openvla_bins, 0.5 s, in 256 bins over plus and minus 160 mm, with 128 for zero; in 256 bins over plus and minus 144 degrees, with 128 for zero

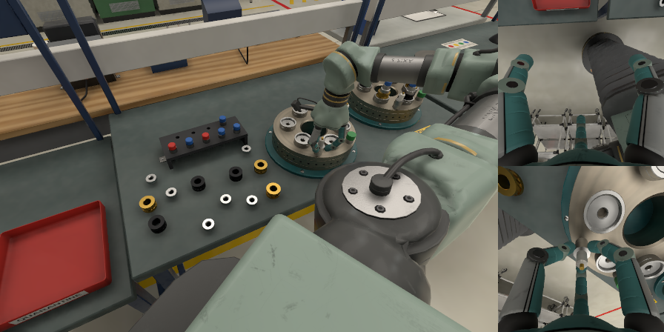R 208 -60 693, 0 66 75, 77 -48 42, 22, tips 0 -18 147, 18 9 147, -16 10 147. L -342 131 178, 0 66 75, 60 -60 53, 142, tips 0 82 147, 71 -41 147, -71 -41 147. Base. Head -53 49. Camera 584, 0 -66 -75

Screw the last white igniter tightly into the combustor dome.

128 128 127 128 165 170 10 128 138 122 116 121 119 139 121 119 128 128 128 128 128 128 255 128 128 128 128 128 128 128 128 128 128 128 128 128 128
